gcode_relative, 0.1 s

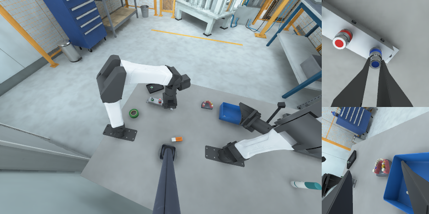R 316 -360 981, 70 67 -27, 35 -64 -69, 75. L 303 55 917, -1 1 -100, 26 -97 -1, 17. Camera -93 15 1481, 52 11 -85, 22 -98 0

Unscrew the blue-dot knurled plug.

T2 G91 G1 X0.0 Y0.1 Z0.0 A-0.2 B0.0 C8.3 S13.0
